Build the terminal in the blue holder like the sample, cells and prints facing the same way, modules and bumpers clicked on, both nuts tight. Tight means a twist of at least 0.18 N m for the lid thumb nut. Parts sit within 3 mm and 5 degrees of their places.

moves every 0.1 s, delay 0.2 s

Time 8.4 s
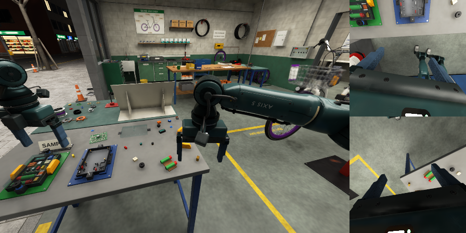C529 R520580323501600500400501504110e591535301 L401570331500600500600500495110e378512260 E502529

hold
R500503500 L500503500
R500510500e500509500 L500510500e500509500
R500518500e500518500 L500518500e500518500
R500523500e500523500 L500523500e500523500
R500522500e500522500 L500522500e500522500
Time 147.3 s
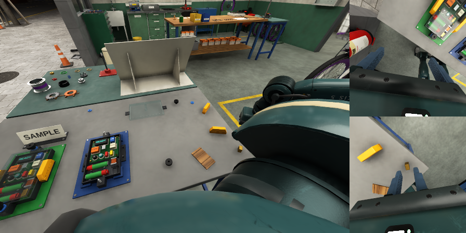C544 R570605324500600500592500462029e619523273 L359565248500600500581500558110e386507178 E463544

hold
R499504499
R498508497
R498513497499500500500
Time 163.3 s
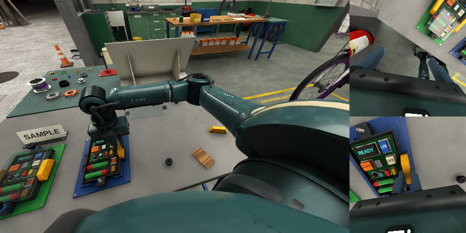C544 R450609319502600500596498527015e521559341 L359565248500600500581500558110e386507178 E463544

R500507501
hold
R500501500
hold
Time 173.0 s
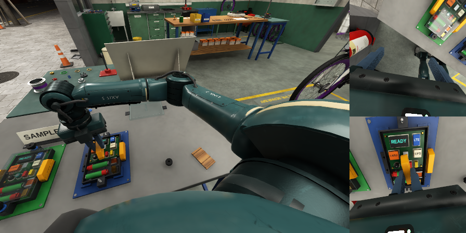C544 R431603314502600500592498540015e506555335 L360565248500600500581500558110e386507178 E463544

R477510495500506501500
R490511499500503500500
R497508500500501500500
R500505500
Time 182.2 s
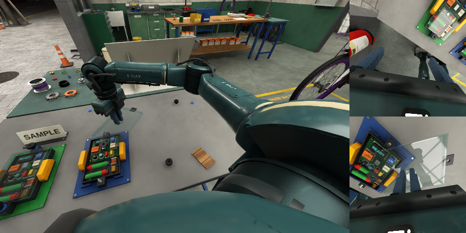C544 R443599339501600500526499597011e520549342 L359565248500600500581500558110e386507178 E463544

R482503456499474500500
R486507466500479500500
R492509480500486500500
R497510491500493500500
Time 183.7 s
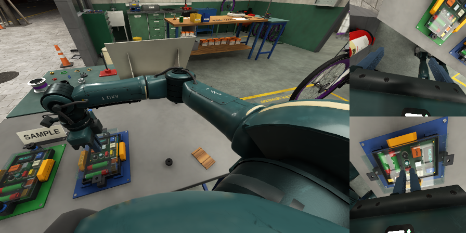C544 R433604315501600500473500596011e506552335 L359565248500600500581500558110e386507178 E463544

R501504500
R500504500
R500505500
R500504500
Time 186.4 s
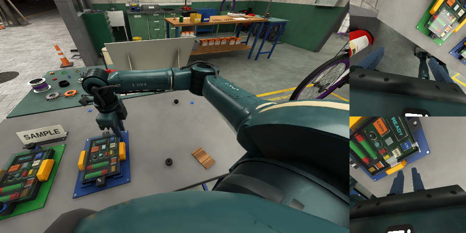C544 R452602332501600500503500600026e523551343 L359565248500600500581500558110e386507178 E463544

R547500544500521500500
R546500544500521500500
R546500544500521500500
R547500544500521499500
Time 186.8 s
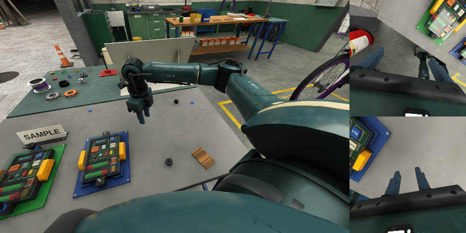C544 R472602351501600500534500594036e544551346 L359565248500600500581500558110e386507178 E463544

R547500544500521499500
R547500544500521500500
R546500543500521500500
R546500544500521500500
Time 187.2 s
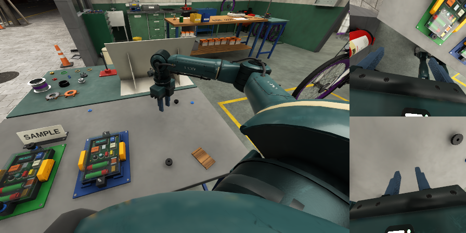C544 R492602370501600499561500579036e561550344 L359565248500600500581500558110e386507178 E463544

R546501544501521500500
R547503544501521500500
R545507542500521499500
R537515535500519499500
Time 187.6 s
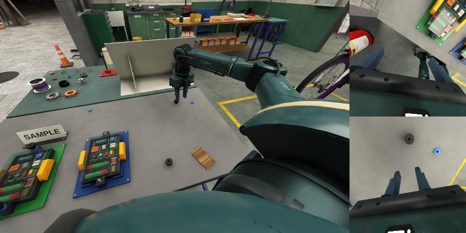C544 R512602389500600499583500556036e570549342 L359565248500600500581500558110e386507178 E463544

R528523527501516500500
R516522515501511500500
R506516506501506500500
R501509501500503499500
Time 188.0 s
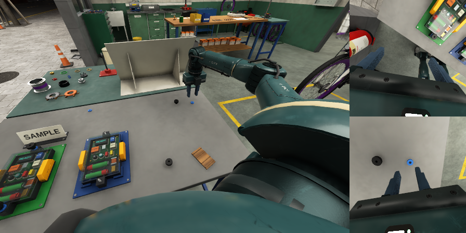C544 R527609403500600499595500532036e570550341 L359565248500600500581500558110e386507178 E463544

hold
R499500500500500500500
hold
hold
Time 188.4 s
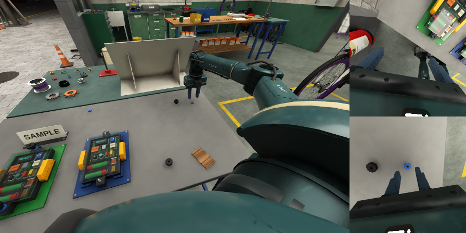C544 R528613403501600499596500528036e569552341 L359565248500600500581500558110e386507178 E463544

hold
R500503500
R500506500
R500512499
R500517499
R500517500
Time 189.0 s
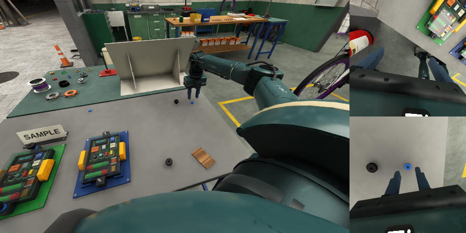C544 R527614403500600499596500528036e569552341 L359565248500600500581500558110e386507178 E463544

R500515500
R500511500
R500506500
R500502500
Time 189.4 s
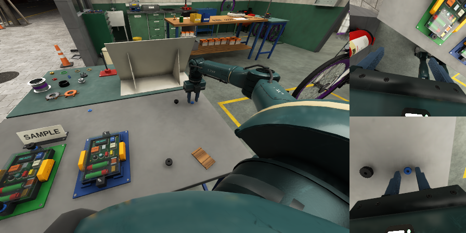C544 R527621403501600499596500528036e568555341 L359565248500600500581500558110e386507178 E463544

hold
R500500500501500500464
hold
R500500500500500500500
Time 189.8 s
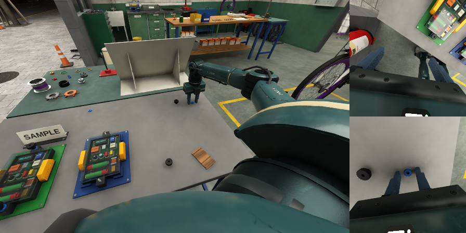C544 R527622403500600499596500528036e568555341 L359565248500600500581500558110e386507178 E463544

hold
hold
hold
hold
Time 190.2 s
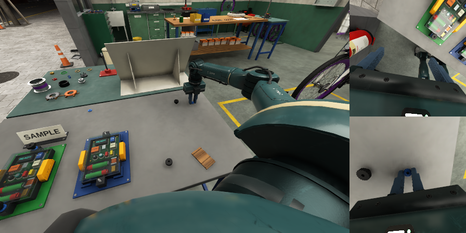C544 R527622403500600499596500528019e568555341 L359565248500600500581500558110e386507178 E463544

hold
R500493500
R500484499
R496470494
R489461486
R479464473
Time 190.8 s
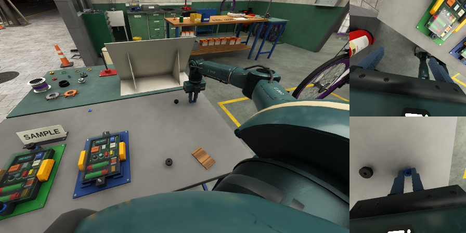C544 R527619403500600499596500528019e569554341 L359565248500600500581500558110e386507178 E463544

R469473461
R464484454e505492499
R462491451e501495500
R462497450
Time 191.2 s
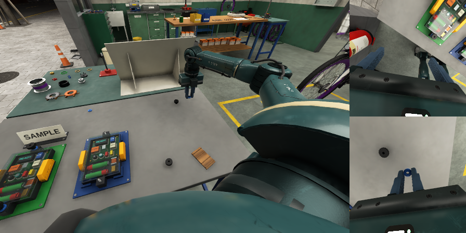C544 R519605392501600500596499528019e573550340 L359565248500600500581500558110e386507178 E463544

R462500450
R461501450
R461501450
R461501451
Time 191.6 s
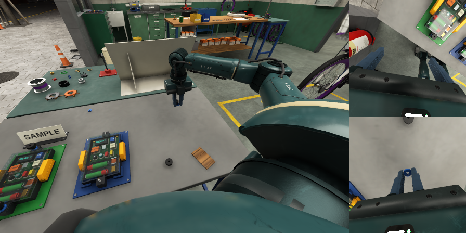C544 R503602371501600500596499528019e572549341 L359565248500600500581500558110e386507178 E463544

R462501451
R462500451
R462500451
R462500451
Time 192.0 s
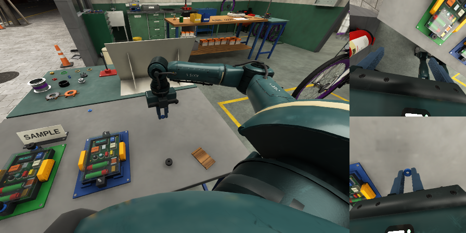C544 R486602350501600500596499528019e561552344 L359565248500600500581500558110e386507178 E463544

R462501451e454503501
R462501450
R462500451
R462500451
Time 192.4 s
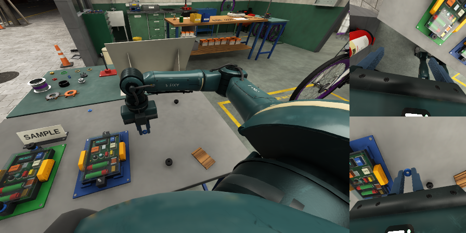C544 R470603329501600500596499528019e543554345 L359565248500600500581500558110e386507178 E463544

R462500451500501500500
R464500452
R466502455500500500500
R472506463
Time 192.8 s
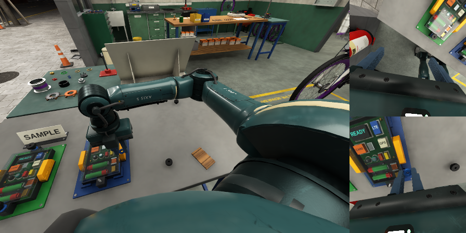C544 R454603308501600500596499528019e521556341 L359565248500600500581500558110e386507178 E463544

R479510473
R489512486
R496512495
R499508500
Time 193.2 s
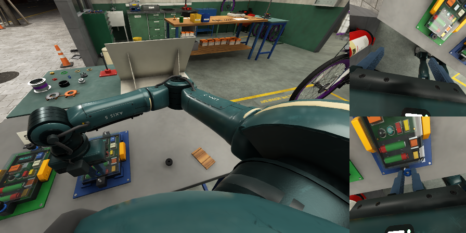C544 R442605292501600501596499528019e504558333 L360565248500600500581500558110e386507178 E463544

R500504501
R500502500
R500502500
hold
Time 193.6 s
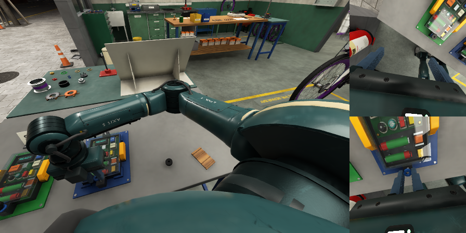C544 R440609290501600500596499528019e503559332 L359565248500600500581500558110e386507178 E463544

hold
hold
R501501500
R501503499
R501504499500499500500
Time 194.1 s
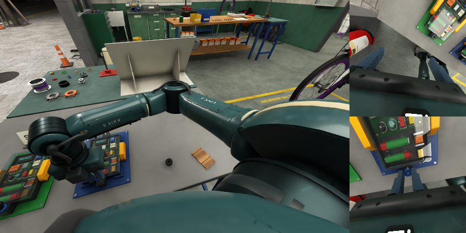C544 R440609290501600500596499528019e503560332 L359565248500600500581500558110e386507178 E463544

R500504500
R500505500
R500506500
hold
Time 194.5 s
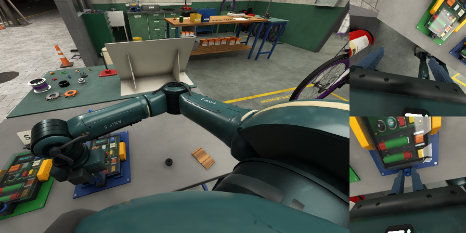C544 R441611290501600500596499529019e503560332 L359565248500600500581500558110e386507178 E463544

hold
hold
R500502500
R500505500
R500506500
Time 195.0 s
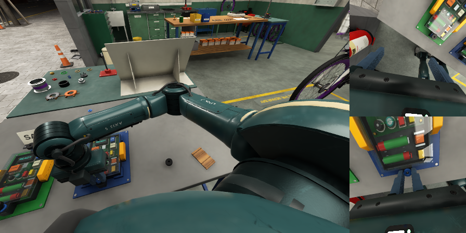C544 R441612290501600500596499529019e503561332 L359565248500600500581500558110e386507178 E463544

R500505500500500500510
R500503500500500500507
hold
hold
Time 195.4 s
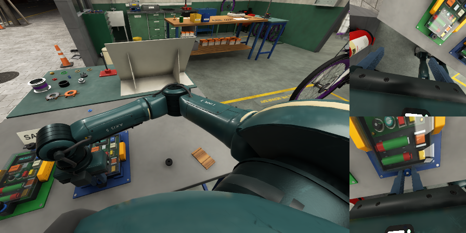C544 R441614290501600500596499529022e504562332 L359565248500600500581500558110e386507178 E463544

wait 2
R500491500
R502481501500498500500
R511473504500484500500
R523472508500468500500
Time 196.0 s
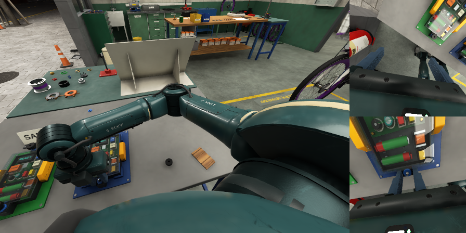C544 R441613290501600500596499528026e503562332 L359565248500600500581500558110e386507178 E463544

R537481512500455501500
R546493515500447500516
R550499517500444500500
R550500517500443500500
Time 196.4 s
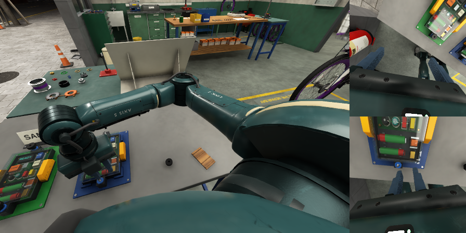C544 R450603293500600501576500565026e511555338 L360565248500600500581500558110e386507178 E463544

R551501517500443500500
R550502517500443499500
R550504517500442499500
R548508516500444499500
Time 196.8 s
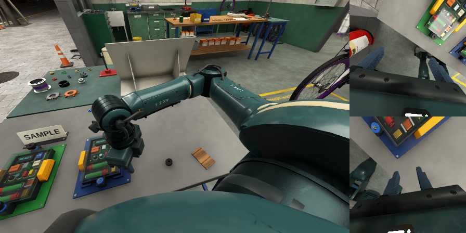C544 R472602300499600500503500600042e533553345 L359565248500600500581500558110e386507178 E463544

R541516513500449499500
R531521510500456499500
R518519506500468499500
R507514503500480499500
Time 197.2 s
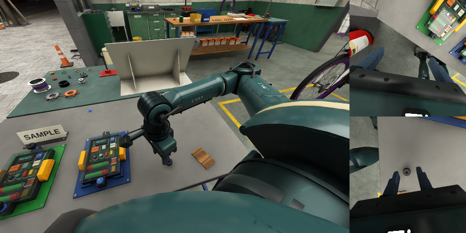C544 R492606307500600499430500571042e557552344 L359565248500600500581500558110e386507178 E463544

R501508501500491499500
R500503500500497500500
hold
hold
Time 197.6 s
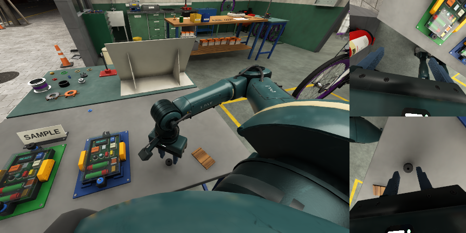C544 R496612309501600499410501544042e563554343 L359565248500600500581500558110e386507178 E463544

R500503501
R499508501e498501500
R500513501e499501500
R500515501e500505499
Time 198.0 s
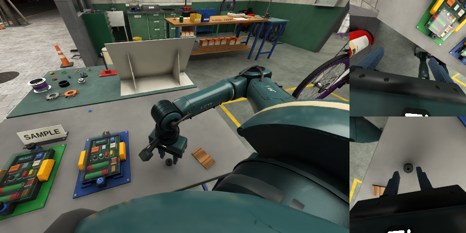C544 R497613309501600499410501544042e564554343 L359565248500600500581500558110e386507178 E463544

R500513500
R500509500
hold
hold
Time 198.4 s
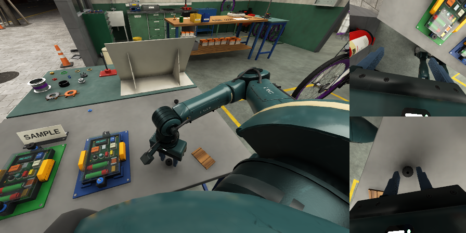C544 R496619309501600499410501544042e563556342 L359565248500600500581500558110e386507178 E463544

hold
R500500500501500500460
R500500500501500500460
R500500500500500500465
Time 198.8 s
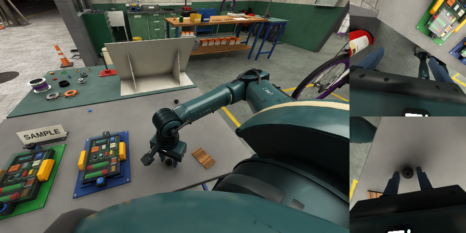C544 R496620309501600499410501544042e563556342 L359565248500600500581500558110e386507178 E463544

hold
hold
hold
hold
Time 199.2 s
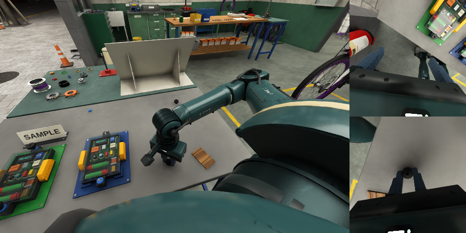C544 R496620309501600500410501544025e563556342 L359565248500600500581500558110e386507178 E463544

hold
R500493500500499500500
R499485499500496500500
R494475498500483500500
R488469496500467500500
R476469492500456500500
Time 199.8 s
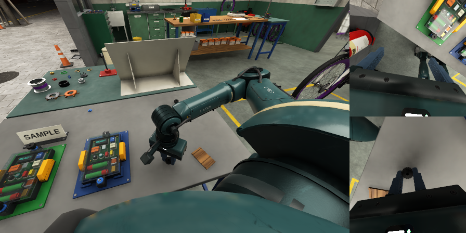C544 R496615309501600500408501539025e563555343 L359565248500600500581500558110e386507178 E463544

R464474488500451500500
R457482485500449500500e446488505
R455489484499448500500
R454494484499449500500
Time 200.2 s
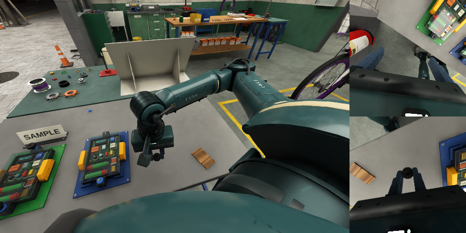C544 R484603305501600500403501474025e550549346 L359565248500600500581500558110e386507178 E463544

R453497484500449501500
R452499484500448501500
R453500484500449501500
R455501484500450500500
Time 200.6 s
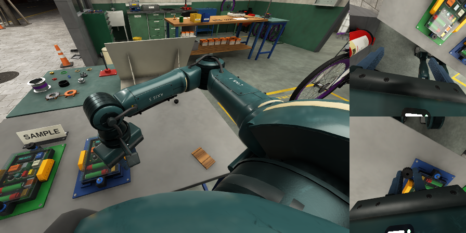C544 R464601298501600500448501414025e527546344 L359565248500600500581500558110e386507178 E463544

R458502486500453500500
R465505489500461501500
R475508492500470501500
R487510495500481501500
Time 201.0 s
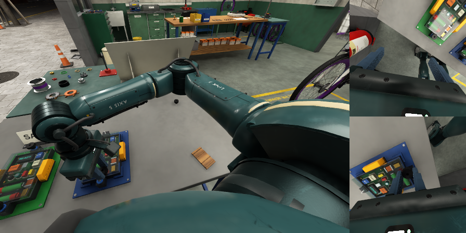C544 R446601292502600500517500401025e508546337 L360565248500600500581500558110e386507178 E463544

R495510498500490500500
R499507500500496500500
R500504501
R500502501
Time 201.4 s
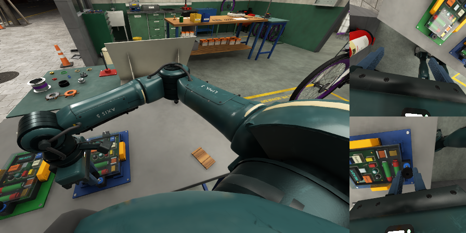C544 R440605290502600500540500409025e501547333 L359565248500600500581500558110e386507178 E463544

R500502500
hold
hold
hold
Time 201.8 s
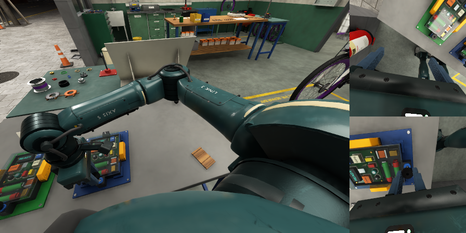C544 R440606290501600500541500409025e502548333 L359565248500600500581500558110e386507178 E463544

R500501501
R500503501
R500504501
R500504500
R500505500
R500505500
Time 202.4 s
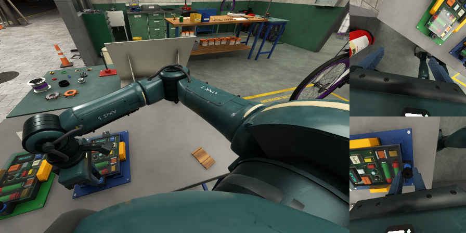C544 R440607290501600500541500409025e502549333 L359565248500600500581500558110e386507178 E463544

R500503500
R500501500
hold
hold
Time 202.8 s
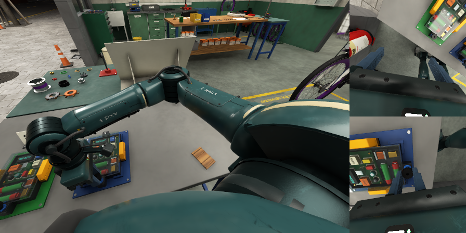C544 R440609290501600500540500409025e502550333 L359565248500600500581500558110e386507178 E463544

R500501500
R500501500500504500500
R500501500500525500500
R500501501500547500500
